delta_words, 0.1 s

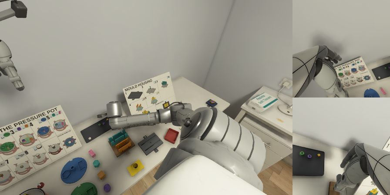R -201 688 573, 0 100 5, -19 -5 98, 10, tips 17 32 122, 18 70 124, 7 47 80, -11 44 71. L -372 199 313, 0 100 0, 78 0 -62, 104, tips 9 10 133, 25 -112 135, 6 -113 135, -11 -113 131. Base. Camera 803, 0 66 75, 100 0 0

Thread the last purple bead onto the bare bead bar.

R left 47 down 27 away 8 ccw 1 open 1t500500500i500500500m500500500r500500500 L right 0 B500500500
